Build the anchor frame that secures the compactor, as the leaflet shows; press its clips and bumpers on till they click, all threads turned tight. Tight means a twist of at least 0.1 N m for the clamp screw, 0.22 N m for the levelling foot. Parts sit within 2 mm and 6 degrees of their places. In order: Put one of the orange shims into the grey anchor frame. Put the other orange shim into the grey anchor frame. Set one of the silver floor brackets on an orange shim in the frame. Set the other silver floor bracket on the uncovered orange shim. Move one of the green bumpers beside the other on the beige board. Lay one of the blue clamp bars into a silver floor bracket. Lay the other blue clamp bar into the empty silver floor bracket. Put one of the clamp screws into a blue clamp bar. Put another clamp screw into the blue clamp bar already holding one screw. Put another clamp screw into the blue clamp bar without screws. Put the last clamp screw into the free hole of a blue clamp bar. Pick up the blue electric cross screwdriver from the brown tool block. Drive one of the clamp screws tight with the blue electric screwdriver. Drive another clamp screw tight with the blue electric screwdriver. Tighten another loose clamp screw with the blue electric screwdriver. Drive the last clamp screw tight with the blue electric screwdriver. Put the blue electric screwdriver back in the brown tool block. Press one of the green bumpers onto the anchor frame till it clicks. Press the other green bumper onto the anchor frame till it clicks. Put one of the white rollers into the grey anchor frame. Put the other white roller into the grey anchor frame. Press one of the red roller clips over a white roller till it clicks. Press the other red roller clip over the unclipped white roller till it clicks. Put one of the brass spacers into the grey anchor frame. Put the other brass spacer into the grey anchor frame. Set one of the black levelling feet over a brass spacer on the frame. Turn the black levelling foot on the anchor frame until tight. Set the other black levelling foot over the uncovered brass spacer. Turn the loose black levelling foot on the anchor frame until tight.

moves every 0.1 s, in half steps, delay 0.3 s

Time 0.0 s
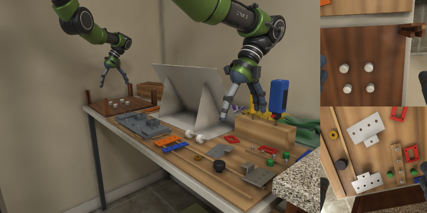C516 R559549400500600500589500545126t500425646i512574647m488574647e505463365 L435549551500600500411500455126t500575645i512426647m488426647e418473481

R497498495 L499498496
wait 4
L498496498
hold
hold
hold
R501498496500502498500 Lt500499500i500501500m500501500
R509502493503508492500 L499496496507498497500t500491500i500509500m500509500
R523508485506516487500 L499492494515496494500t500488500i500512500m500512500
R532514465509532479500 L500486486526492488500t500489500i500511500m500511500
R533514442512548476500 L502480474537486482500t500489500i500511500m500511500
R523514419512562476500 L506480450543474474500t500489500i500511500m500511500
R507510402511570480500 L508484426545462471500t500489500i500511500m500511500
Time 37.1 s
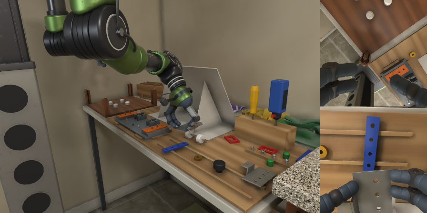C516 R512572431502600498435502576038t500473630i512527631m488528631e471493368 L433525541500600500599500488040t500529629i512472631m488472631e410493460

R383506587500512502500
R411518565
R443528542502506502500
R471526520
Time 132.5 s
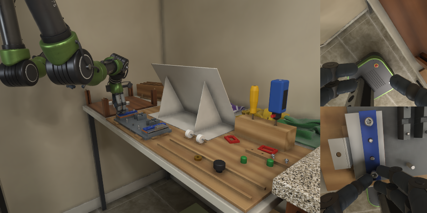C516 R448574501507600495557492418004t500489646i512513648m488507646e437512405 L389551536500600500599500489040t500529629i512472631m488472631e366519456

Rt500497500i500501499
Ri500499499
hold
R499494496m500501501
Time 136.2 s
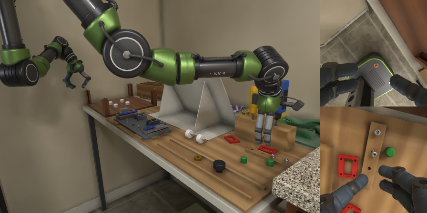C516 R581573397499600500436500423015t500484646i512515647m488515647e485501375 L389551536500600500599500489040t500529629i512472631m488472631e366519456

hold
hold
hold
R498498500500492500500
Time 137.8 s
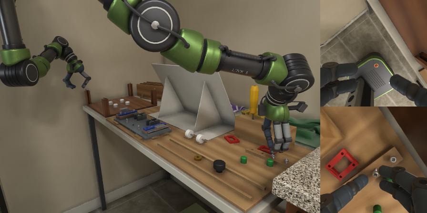C516 R582575396511599500517498401015t500484646i512515647m488515647e498489373 L389551536500600500599500489040t500529629i512472631m488472631e366519456

R496496501483408477500
R496496499481408479500
R496496499479410480500
R496496499477410482500
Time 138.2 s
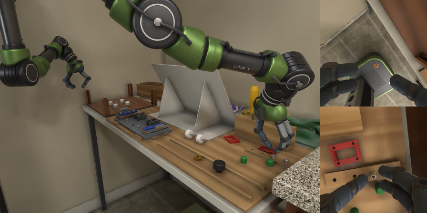C516 R582575396523597501561486422015t500484646i512515647m488515647e499488375 L389551536500600500599500489040t500529629i512472631m488472631e366519456

R496496501474410484500
R496496499474408488500
R496496499471410489500
R498496500471410493500
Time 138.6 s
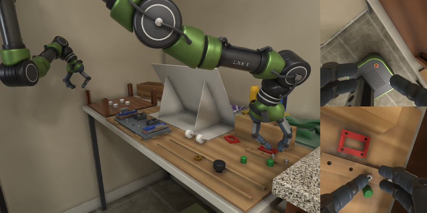C516 R582575396532595504588471462015t500484646i512515647m488515647e499489377 L389551536500600500599500489040t500529629i512472631m488472631e366519456

R498496500471410493500
R498496500470410495500
R498496500470408497500
R498496500470410499500
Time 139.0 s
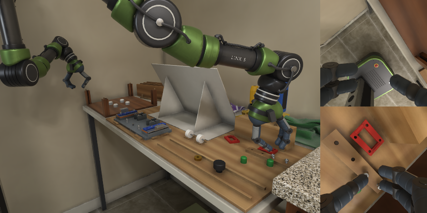C516 R583575396535594506593465513015t500484646i512515647m488515647e499488381 L389551536500600500599500489040t500529629i512472631m488472631e366519456

R498496500469410503500
R498496500469410505500
R498496500470408507500
R500494500472408510500
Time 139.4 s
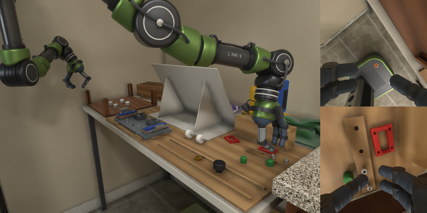C516 R583574396532594508574470561015t500484646i512515647m488515647e498488384 L389551536500600500599500489040t500529629i512472631m488472631e366519456

R500494500474410512500
R500494500475410514500
R500496500475410514500
R500496500479408519500
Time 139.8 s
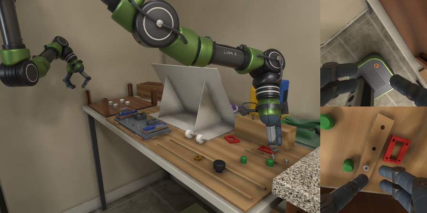C516 R583574396523597507536484592015t500484646i512515647m488515647e497488387 L389551536500600500599500489040t500529629i512472631m488472631e366519456

R500496500480408521500
R500496500484408522500
R500496500487408520500
R500498498490408515500
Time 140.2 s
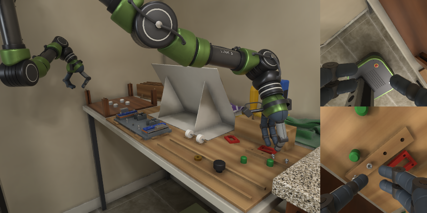C516 R583574396511599504488497599015t500484646i512515647m488515647e496488389 L389551536500600500599500489040t500529629i512472631m488472631e366519456

R498498498493410507500
R498506498497426504500
R498512498500446500500
R498512498500468500500
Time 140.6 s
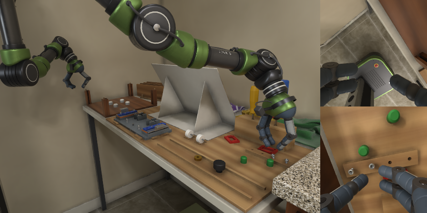C516 R583574396500600500442500581015t500484646i512515647m488515647e493492387 L389551536500600500599500489040t500529629i512472631m488472631e366519456

hold
hold
hold
hold
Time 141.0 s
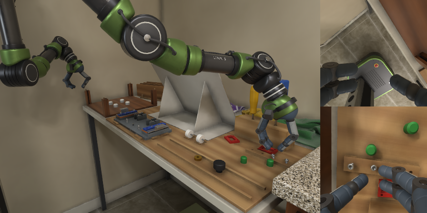C516 R583576396500600500424500565015t500484646i512515647m488515647e490496386 L389551536500600500599500489040t500529629i512472631m488472631e366519456

hold
hold
hold
R496498501
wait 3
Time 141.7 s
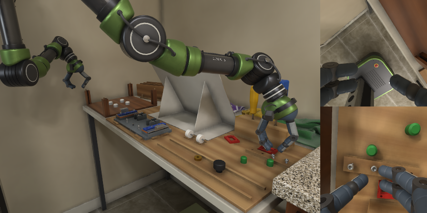C516 R583576396500600500424500565015t500484646i512515647m488515647e489496385 L389551536500600500599500489040t500529629i512472631m488472631e366519456

hold
R496512497
R496526497
R496532497
R496528499
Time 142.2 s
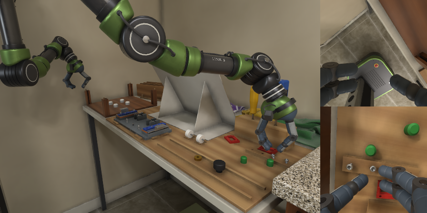C516 R583576396500600500424500565015t500484646i512515647m488515647e489496386 L389551536500600500599500489040t500529629i512472631m488472631e366519456

hold
R498506500
hold
hold
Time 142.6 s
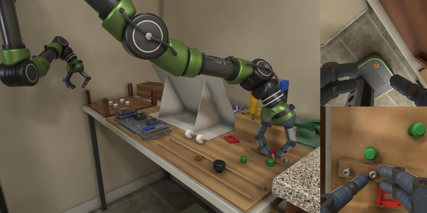C516 R583581396500600500424500565015t500484646i512515647m488515647e491494386 L389551536500600500599500489040t500529629i512472631m488472631e366519456

hold
Rt500505500i500495500m500495500
Rt500506500i500494500m500494500
Rt500506500i500494500m500494500
Rt500501500i500494500m500494500
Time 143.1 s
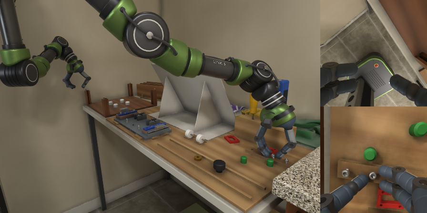C516 R583581396500600500424500565013t500485646i512515647m488514647e491494386 L389551536500600500599500489040t500529629i512472631m488472631e366519456

Rt500500499i500499499m500494499
Rt500505498i500497498m500498499
hold
hold
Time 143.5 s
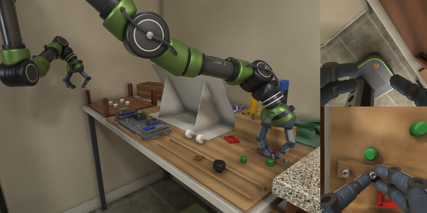C516 R583581396500600500424500565004t500487646i512510648m488507647e491494386 L389551536500600500599500489040t500529629i512472631m488472631e366519456

R496472499i500497499
R492444497i500496499
R474416484
R446408473
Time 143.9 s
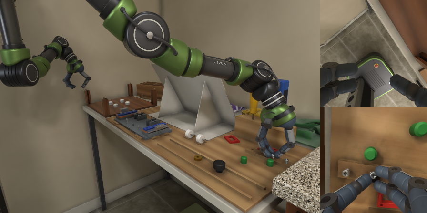C516 R583581396500600500424500565002t500489646i512511647m488506646e491494386 L389551536500600500599500489040t500529629i512472631m488472631e366519456

R409430488t500501500m500499500
R400458506t500501500
R425484516
R460494512t500501500i500499500
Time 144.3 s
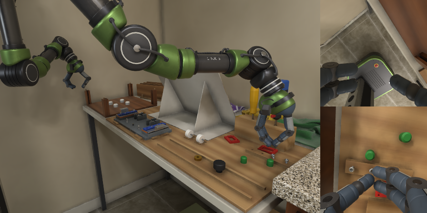C516 R577568394500600500424500565000t500493645i512507646m488506646e480504382 L389551536500600500599500489040t500529629i512472631m488472631e366519456

hold
hold
Rt500501500m500499500
hold
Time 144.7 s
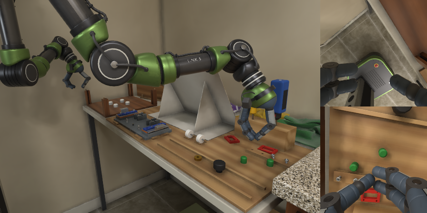C516 R567566396500600500424500565000t500494645i512506646m488506646e471509382 L389551536500600500599500489040t500529629i512472631m488472631e366519456

R504500499500498500500
R526504500500488500500t500497500i500502500m500503500
R553514500500476500500t500492500i500507500m500507500
R579526500500464500500t500490501i500508501m500509500
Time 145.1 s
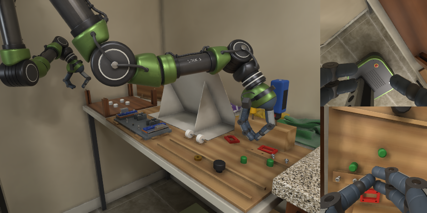C516 R568566396500600500424500565000t500494645i512506646m488506646e471509382 L389551536500600500599500489040t500529629i512472631m488472631e366519456

R585540499500458498500i500507501
R565544500500466498500
R535542499500478498500
R512528500
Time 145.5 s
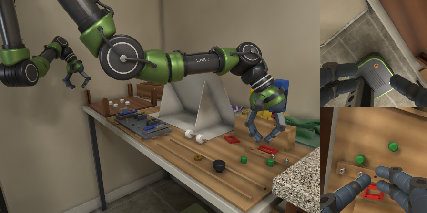C516 R578570396499600500414499552011t500485645i512513646m488513646e480503383 L389551536500600500599500489040t500529629i512472631m488472631e366519456

hold
R498504500500498498500
R498500500
hold
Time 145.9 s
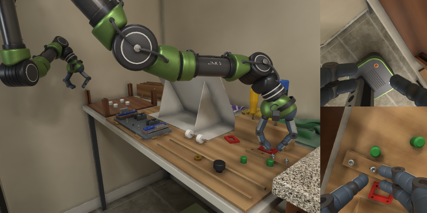C516 R582575396500600500410500543014t500484646i512515647m488515646e485500383 L389551536500600500599500489040t500529629i512472631m488472631e366519456

hold
R498502500
R498508500
R498516500
R498518500
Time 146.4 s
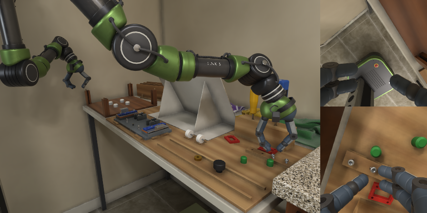C516 R582576396500600500410500543014t500484646i512515647m488515646e485500383 L389551536500600500599500489040t500529629i512472631m488472631e366519456

R498518500
R498518500
R498514500
R498512500
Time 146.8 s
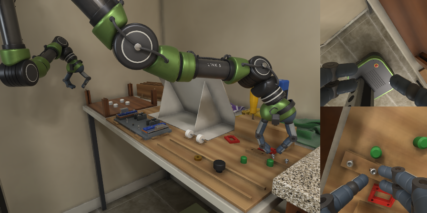C516 R582578396500600500410500543014t500484646i512515647m488515646e486500383 L389551536500600500599500489040t500529629i512472631m488472631e366519456

R500506500
R502502498
R504500499
R506498499
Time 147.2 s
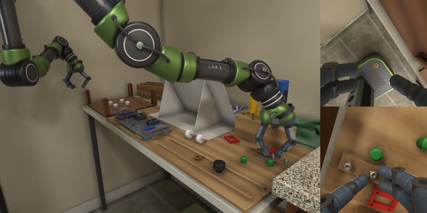C516 R582581396500600500410500543014t500484646i512515647m488515646e486499383 L389551536500600500599500489040t500529629i512472631m488472631e366519456

R506498499
R506498499
R504498501
R502498500
